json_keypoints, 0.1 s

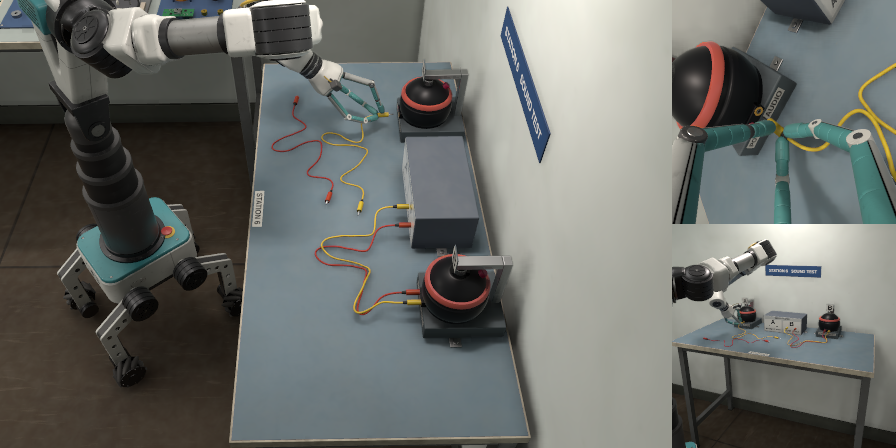R 580 -428 52, 56 -48 -67, -51 44 -74, 8, tips 0 -17 199, 7 2 198, -7 2 197. Base. Camera -284 -1325 1128, 40 49 -77, 77 -63 0
{"arm": {"points": [512.9, -370.3, 132.9, 587.7, -433.9, 62.4, 573.2, -421.2, 41.4], "thumb": [0.0, -17.2, 199.3], "index": [6.7, 2.4, 197.6], "middle": [-7.2, 2.0, 197.3]}, "base": [0.0, 0.0, 0.000]}

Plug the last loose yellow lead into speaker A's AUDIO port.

{"arm": {"points": [513.6, -371.2, 132.7, 587.3, -433.9, 60.7, 574.8, -423.0, 42.6], "thumb": [0.0, -16.8, 199.2], "index": [-4.8, 0.9, 193.8], "middle": [3.8, 0.5, 193.7]}, "base": [0.0, -0.1, 0.000]}
